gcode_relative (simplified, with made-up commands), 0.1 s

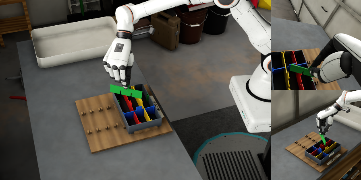R 676 -36 167, -8 16 -98, 46 88 10, 0, tips 21 57 176, 23 74 178, 9 63 90, -14 59 81, -31 59 73. Base. Camera 745 1102 1175, -7 -73 -68, -100 9 0

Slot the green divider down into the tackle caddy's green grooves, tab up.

G91 G1 X-8.5 Y-5.1 Z-0.2 A-0.1 B-0.2 C7.3 S0.0
M100 (ring) -0.9 1.5 -0.8
M100 (little) -0.5 0.9 -0.6
